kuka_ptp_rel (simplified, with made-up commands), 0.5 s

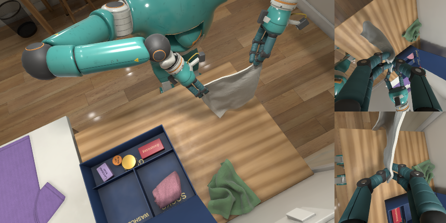R joints 135 78 -85 133 100 -54 85, 425 -47 227, 28 47 -84, 95 -3 30, 0, tips 0 -7 147, 12 7 147, -12 6 148. L joints 134 82 -67 120 -67 80 46, 440 118 324, 31 -33 -89, 81 -40 43, 0, tips 0 9 146, 12 -8 148, -12 -3 146. Torso joints 385. Base. Camera 719 -216 852, -39 5 -92, 34 94 -9

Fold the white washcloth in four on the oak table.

R: PTP_REL {A1 8.04, A2 -2.64, A3 -1.68, A4 -1.69, A5 1.51, A6 -12.37, A7 -2.11}
L: PTP_REL {A1 -1.99, A2 2.30, A3 -2.45, A4 5.70, A5 -3.50, A6 -6.06, A7 7.13}
